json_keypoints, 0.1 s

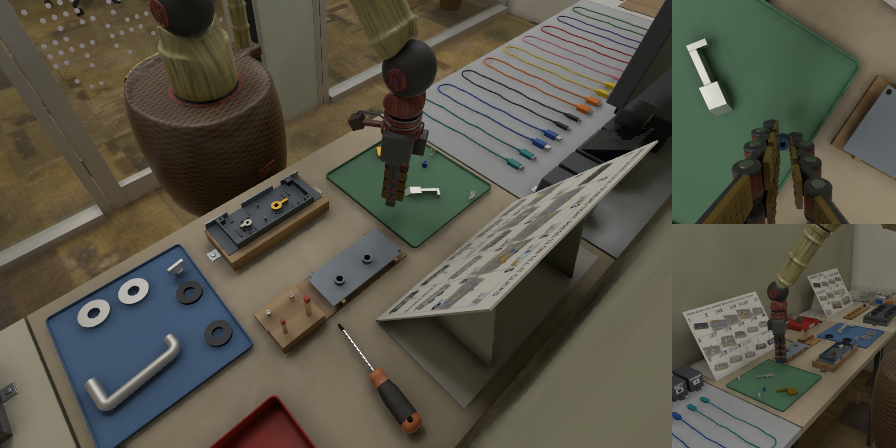R 573 1 877, 0 0 -100, 35 -94 0, 8. Base. Camera 826 -517 1479, -39 50 -77, 80 60 -1
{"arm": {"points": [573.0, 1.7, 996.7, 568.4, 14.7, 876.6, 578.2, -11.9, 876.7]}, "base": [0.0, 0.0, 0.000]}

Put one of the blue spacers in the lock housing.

{"arm": {"points": [534.5, -39.8, 1013.2, 531.0, -30.2, 893.2, 537.6, -49.3, 893.2]}, "base": [-0.1, 0.0, 0.000]}
